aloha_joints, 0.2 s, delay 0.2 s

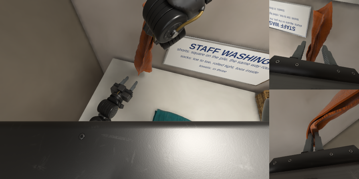R joints 125 2 -124 124 -82 -64 -26, 610 -63 586, 97 20 -15, -22 43 -88, 7. L joints -19 -3 -22 128 -11 -32 -6, 428 19 308, 84 -51 -17, 52 85 0, 51. Torso joints 942. Base. Head 0 63. Camera 113 0 818, 45 0 -89, 0 -100 0
[-0.334, -0.044, -0.390, 2.228, -0.186, -0.552, -0.097, 0.46, 2.179, 0.028, -2.162, 2.172, -1.430, -1.114, -0.457, 0.06, 0.942, 0.000, 0.000, 0.000, 0.000, 1.099]

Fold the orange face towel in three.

[-0.362, -0.100, -0.434, 2.210, -0.094, -0.536, -0.202, 0.46, 2.266, -0.142, -2.302, 2.131, -1.445, -0.978, -0.221, 0.06, 0.942, 0.000, 0.000, 0.000, -0.002, 1.098]
